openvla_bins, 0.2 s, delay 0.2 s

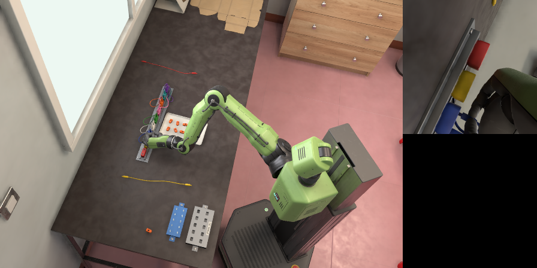R -257 -4 1894, -51 -57 64, -85 43 -29, 0, tips 17 40 106, 18 57 108, 7 45 62, -11 43 55. Base. Camera 1669, 7 -53 -84

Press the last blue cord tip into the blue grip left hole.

129 128 130 128 128 131 0 128 127 129 128 128 128 128 128 128 128 128 128 128 128 128
